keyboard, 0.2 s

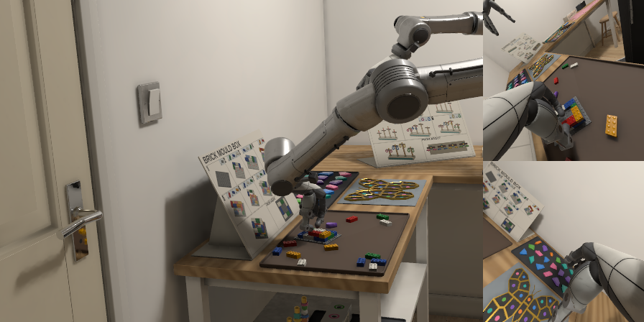R 427 231 2014, 0 100 0, -97 0 23, 104, tips 9 -10 133, 25 112 135, 7 113 135, -11 113 131. L 151 492 1552, 0 100 0, -60 0 -80, 7, tips 17 -34 122, 18 -67 123, 7 -47 79, -11 -43 71. Camera 528, -1 19 98, 100 6 0

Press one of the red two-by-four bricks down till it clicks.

L> d1 w1 x1
